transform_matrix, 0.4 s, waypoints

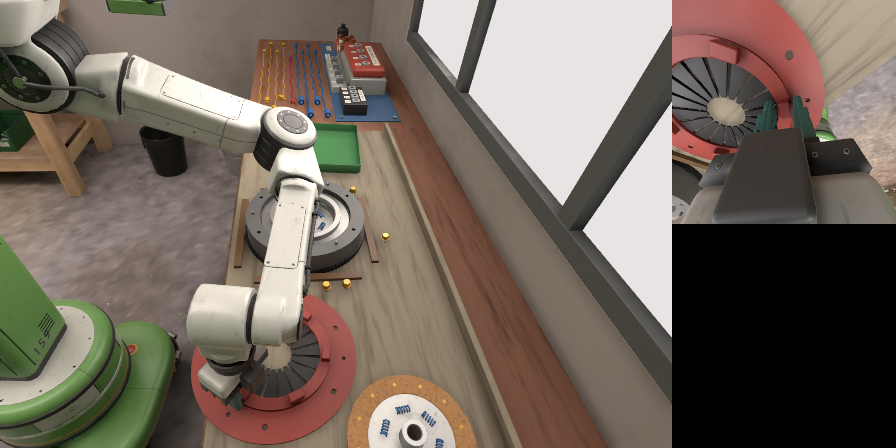R 631 -291 56, 0 0 -100, -52 -85 0, 26. Base. Camera 750 -564 696, 4 73 -68, 100 0 6
matrix: 0.852 -0.523 -0.003 0.631 -0.523 -0.852 0.000 -0.291 -0.003 0.001 -1.000 0.056; gripper: 0.026
base: 0.000 0.000 0.000

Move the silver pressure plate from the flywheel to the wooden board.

matrix: 0.850 -0.527 -0.010 0.631 -0.527 -0.850 0.005 -0.285 -0.012 0.001 -1.000 0.116
